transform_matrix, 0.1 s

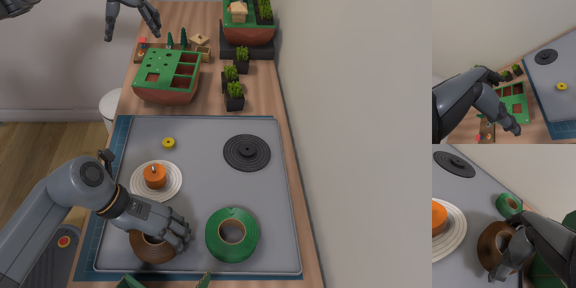R 536 -227 32, 0 0 -100, 91 -42 0, 96, tips 14 -16 120, 29 110 122, 6 109 126, -18 102 121. L 571 197 251, 0 0 -100, -100 0 0, 96, tips 17 13 122, 29 -106 123, 6 -107 125, -18 -107 121. Camera 565 -545 670, 19 62 -76, 96 -28 2
right matrix: 0.415 0.910 -0.001 0.536 0.910 -0.415 0.001 -0.227 0.000 -0.001 -1.000 0.032; gripper: 0.096; thumb: 0.014 -0.016 0.120; index: 0.029 0.110 0.122; middle: 0.006 0.109 0.126; ring: -0.018 0.102 0.121
left matrix: 0.000 -1.000 -0.001 0.571 -1.000 0.000 0.000 0.197 0.000 0.001 -1.000 0.251; gripper: 0.096; thumb: 0.017 0.013 0.122; index: 0.029 -0.106 0.123; middle: 0.006 -0.107 0.125; ring: -0.018 -0.107 0.121

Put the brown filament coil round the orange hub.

right matrix: 0.415 0.910 -0.008 0.536 0.910 -0.415 0.002 -0.227 -0.002 -0.008 -1.000 0.034; gripper: 0.094; thumb: 0.014 0.004 0.125; index: 0.029 0.100 0.125; middle: 0.006 0.097 0.128; ring: -0.018 0.099 0.122
